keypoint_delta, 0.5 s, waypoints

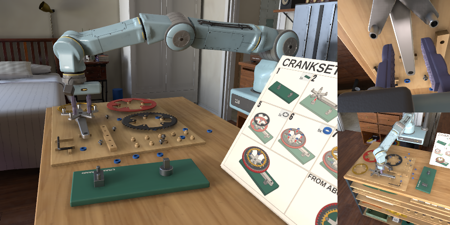R -289 256 865, 0 100 0, 94 0 35, 32. Base. Camera 1156, 0 29 96, 100 -1 0

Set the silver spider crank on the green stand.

R499543501501501501501500502 B500500500
